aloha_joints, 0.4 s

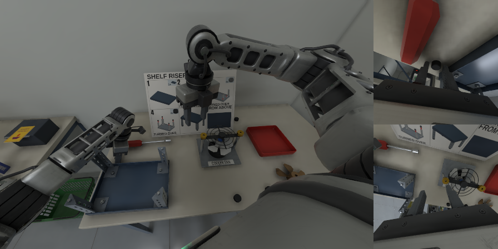R joints 87 53 -76 121 -86 101 63, 369 -192 221, 0 0 -100, 9 -100 0, 50. L joints 57 8 -69 67 38 -110 140, 491 114 20, 0 42 -91, -100 0 0, 33. Torso joints 485. Base. Head -26 46. Camera 113 -35 499, 63 -30 -72, -44 -90 0
[0.990, 0.136, -1.200, 1.163, 0.660, -1.912, 2.436, 0.30, 1.516, 0.920, -1.323, 2.108, -1.495, 1.761, 1.100, 0.46, 0.485, 0.000, 0.000, 0.000, -0.450, 0.798]

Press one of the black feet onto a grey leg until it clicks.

[0.987, 0.135, -1.201, 1.158, 0.657, -1.905, 2.435, 0.00, 1.516, 0.920, -1.323, 2.108, -1.495, 1.761, 1.100, 0.46, 0.485, 0.000, 0.000, 0.000, -0.452, 0.796]
